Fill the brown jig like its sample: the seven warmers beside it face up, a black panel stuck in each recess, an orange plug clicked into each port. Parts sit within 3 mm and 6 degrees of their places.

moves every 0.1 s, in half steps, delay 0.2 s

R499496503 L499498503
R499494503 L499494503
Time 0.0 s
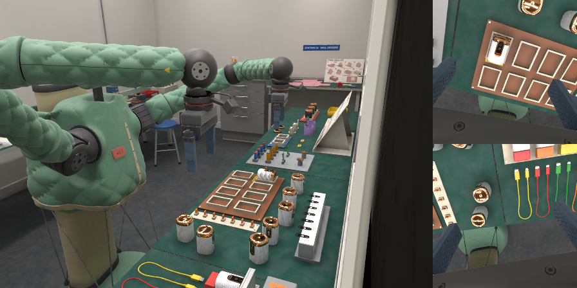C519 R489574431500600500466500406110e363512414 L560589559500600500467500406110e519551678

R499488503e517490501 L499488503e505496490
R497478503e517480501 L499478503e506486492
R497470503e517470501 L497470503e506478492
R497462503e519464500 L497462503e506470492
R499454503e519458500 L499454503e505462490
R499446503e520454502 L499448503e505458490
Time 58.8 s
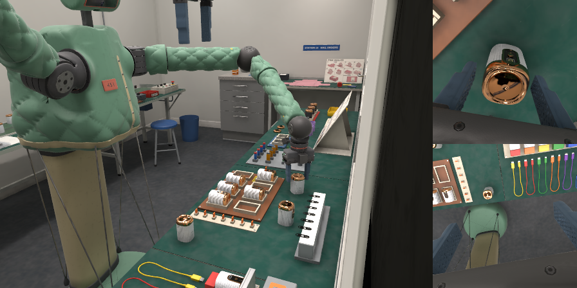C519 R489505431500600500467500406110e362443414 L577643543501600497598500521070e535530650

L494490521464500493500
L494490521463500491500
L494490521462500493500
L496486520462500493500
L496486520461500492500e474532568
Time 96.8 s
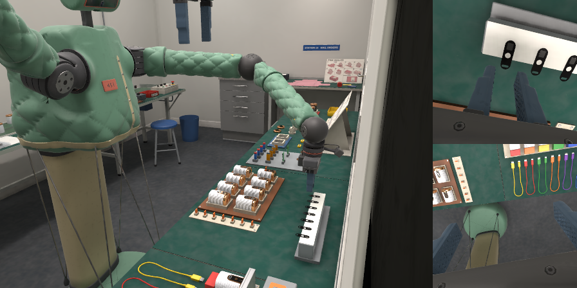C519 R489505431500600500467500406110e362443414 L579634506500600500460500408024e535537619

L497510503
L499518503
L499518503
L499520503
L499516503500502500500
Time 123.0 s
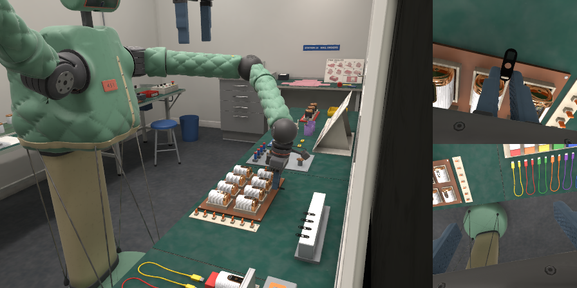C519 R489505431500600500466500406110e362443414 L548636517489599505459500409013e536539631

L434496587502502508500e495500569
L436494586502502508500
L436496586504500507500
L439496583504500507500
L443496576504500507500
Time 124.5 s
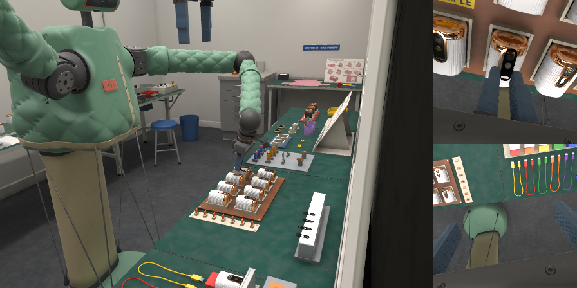C519 R489505431500600500467500406110e363444414 L518635556479597510459500409013e531537669

L484512509
L489510506
L493510504
L495508504
L497504503
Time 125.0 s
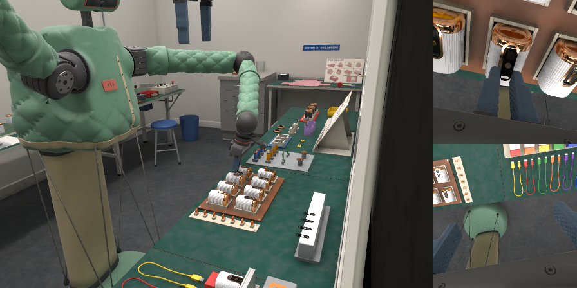C519 R489505431500600500467500406110e363443414 L515638557479597510459500409013e531537670

hold
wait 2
L499502503
L499504503
L497506503
L499504503
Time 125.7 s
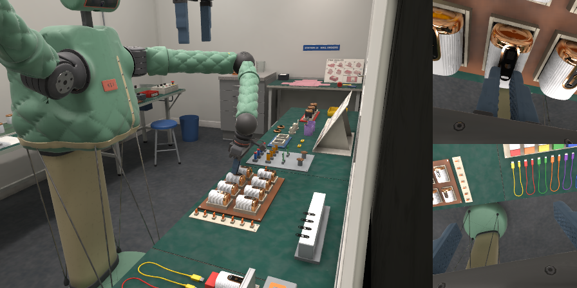C519 R489505431500600500467500406110e363443414 L515640558479597510459500409013e531538669

L499502503
hold
hold
L499500503500500500510
L499500503500500500509
hold
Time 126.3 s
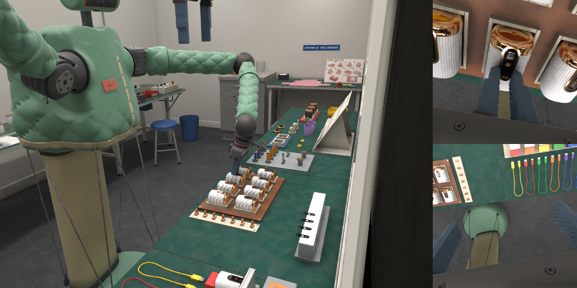C519 R489505431500600500467500406110e363443414 L515641558479597510459500409013e531539669

hold
L499492503496500493500
L499484503492500482500
L494484496489500474500
L489492480486500471500
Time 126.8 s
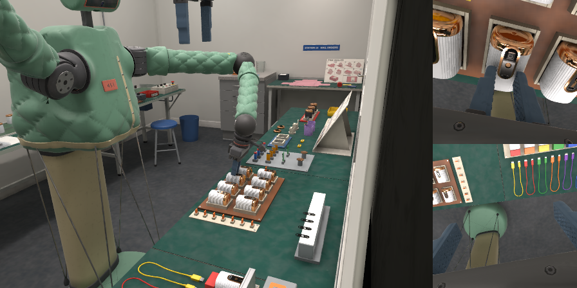C519 R489505431500600500467500406110e363443414 L515640558482598508459500409022e531539670

L490502476488500477500
L495512485494500487500
L499518498
L499518504
L497514505
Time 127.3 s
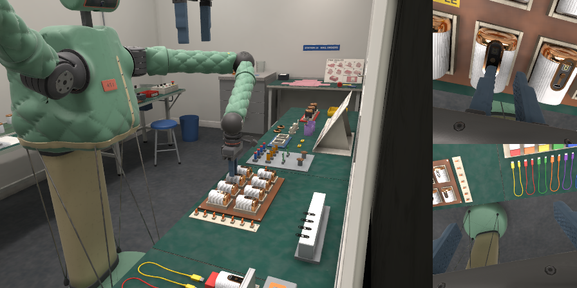C519 R489505431500600500466500406110e363444414 L514641553501600500459500409022e531538670

hold
hold
hold
L497504505
L499494504
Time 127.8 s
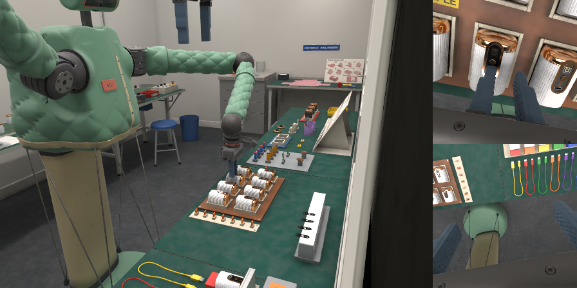C519 R489505431500600500467500406110e363443414 L514641553501600500459501409022e531539669

L510488499e502494493
L523486493e504490486
L528492489
L525500487
L516506492
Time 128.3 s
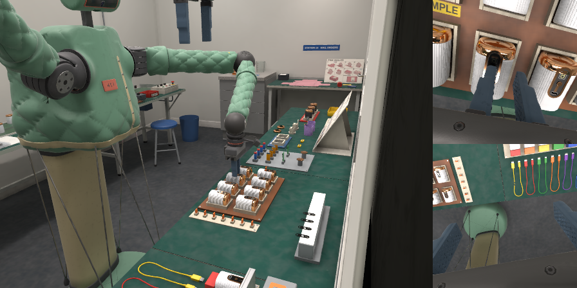C519 R489505431500600500467500406110e363443414 L517640552500600500459500409022e531537669

L506508498
L501512502
L499512503
L499514504
hold
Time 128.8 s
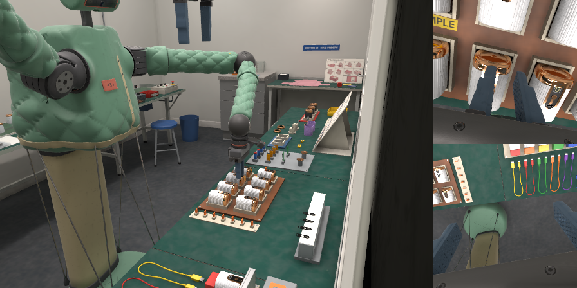C519 R489505431500600500467500406110e363443414 L520641551500600500459500409022e532538667

hold
hold
L500506500
L503496497498500501503
L513484481498500501503
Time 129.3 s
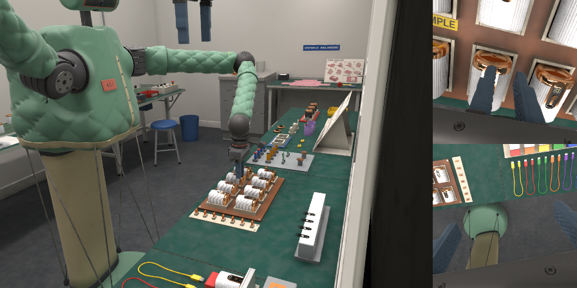C519 R489505431500600500466500406110e363443414 L520641551500600501459501409022e532538667

L522470463
L534464438
L546468422
L554474413e514496409
L557478410e512500408
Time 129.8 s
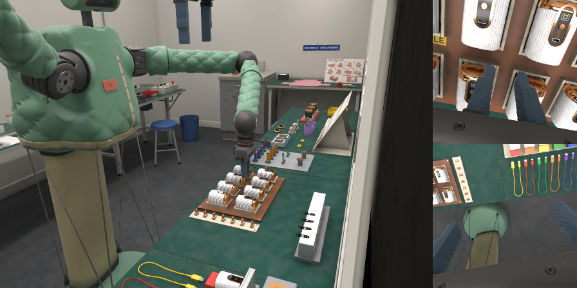C519 R489505431500600500467500406110e363443414 L526636541500600500459500409025e533536661

L557484410e509506405
L557488410e506510401
L559490409
L557492410
L557496410499498498500
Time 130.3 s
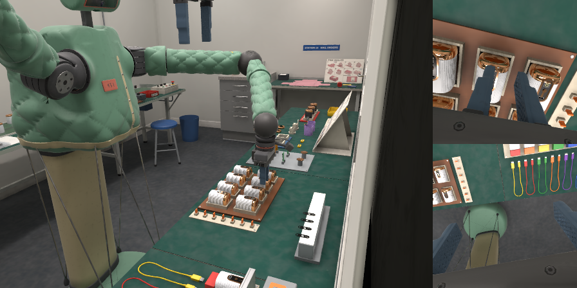C519 R489505431500600500467500406110e363443414 L542632516499600500459500409025e536535638

L558498407
L557502410
L557506410
L552508420
L543506431
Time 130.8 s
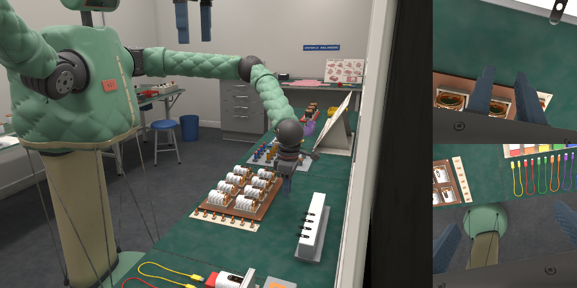C519 R489505431500600500467500406110e362443414 L557633492499600501460500409025e535539614

L529502455
L518502473
L510500491
hold
hold
